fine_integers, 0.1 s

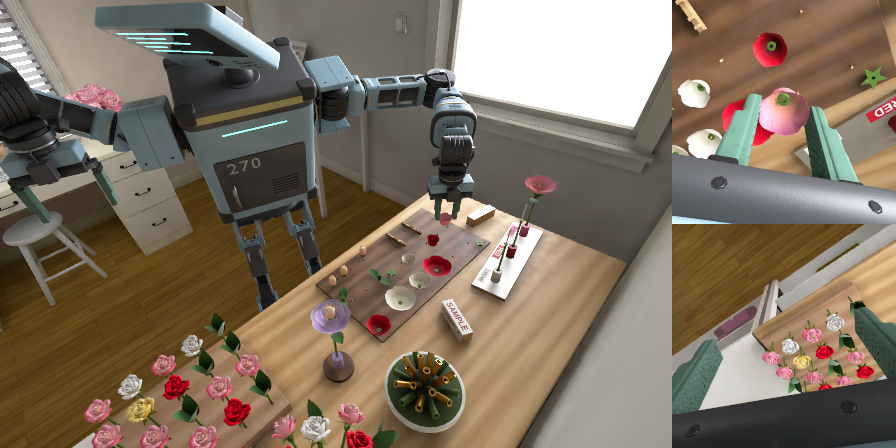R 320 -383 432, 0 0 -100, 0 100 0, 110. L 381 448 147, 1 0 -100, 38 92 0, 38. Base. Camera 1011 -84 780, -74 23 -63, 37 93 -9
32000,-38254,43153,3,-31402,-5,11000,38096,44830,14675,6103,30750,-9,3760,0,0,0

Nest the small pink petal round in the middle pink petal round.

31985,-38225,43172,4,-31401,-1,11000,39199,49105,17851,6111,30795,33,3503,-6,-12,0
